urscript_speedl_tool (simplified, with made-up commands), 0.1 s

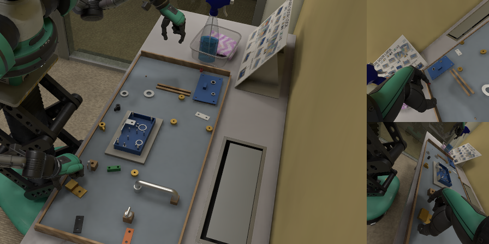R -278 1033 713, 0 100 0, 54 0 84, 43, tips 15 7 124, 15 86 125, 7 44 74, -10 40 66, -22 39 60. L 33 889 1300, 0 100 0, -96 0 27, 28, tips 15 -17 124, 15 -76 125, 6 -43 74, -9 -40 66, -21 -39 59. Base. Camera 1838, 6 72 69, 100 -8 0

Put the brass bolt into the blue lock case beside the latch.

right: speedl(in_tool([0.000, 0.001, 0.050, 0.00, 0.00, 0.00]), a=5)
right: rq_move(159)
right: set_thumb([0.000, 0.020, 0.000])
right: set_index([0.000, -0.010, 0.000])
right: set_middle([0.000, 0.000, 0.000])
right: set_ring([0.000, 0.000, 0.000])
right: set_little([0.000, 0.000, 0.000])
left: speedl(in_tool([0.000, 0.000, 0.000, 0.00, 0.00, 0.00]), a=5)
left: rq_move(181)
left: set_thumb([0.000, 0.000, 0.000])
left: set_index([0.000, 0.000, 0.000])
left: set_middle([0.000, 0.000, 0.000])
left: set_ring([0.000, 0.000, 0.000])
left: set_little([0.000, 0.000, 0.000])
set_base([0.000, 0.000, 0.00])
